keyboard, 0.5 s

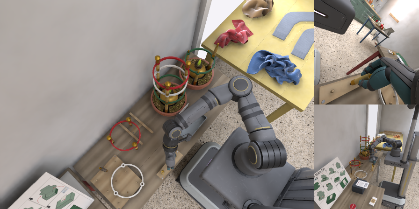R 46 1019 134, 0 100 1, -12 1 -99, 9, tips 13 28 105, 20 50 105, 6 49 106. Base. Camera 1106, -1 92 39, 100 2 0

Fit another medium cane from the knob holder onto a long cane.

> d26 r97 w32 i1 e15 j1 x9 thumb 0 1 -1
